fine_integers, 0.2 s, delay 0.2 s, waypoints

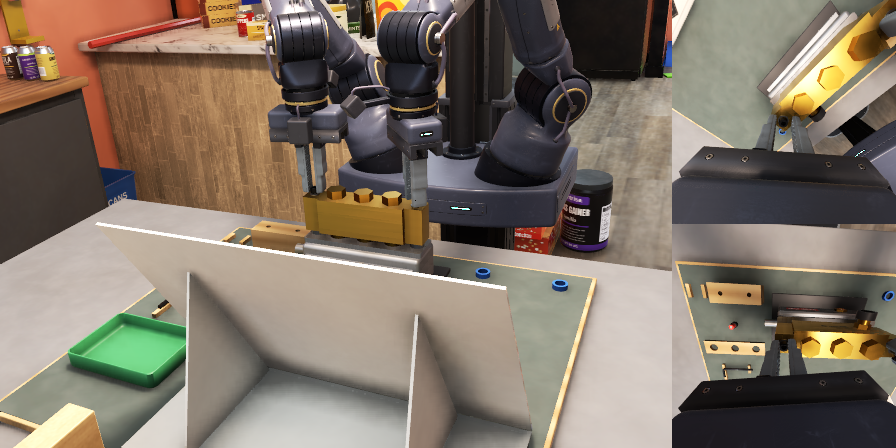R 503 -76 170, 0 0 -100, -14 99 0, 11. L 502 91 170, 0 0 -100, -78 -62 0, 21. Base. Camera 1363 422 542, -80 -43 -41, -44 89 -8
50336,-7576,17015,-2256,31311,58,1139,50237,9148,16961,-28287,13600,22,2141,0,0,0

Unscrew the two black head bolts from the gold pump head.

50354,-7648,16935,-2299,31314,50,2039,50222,9153,16860,-28236,13708,29,2040,7,33,2
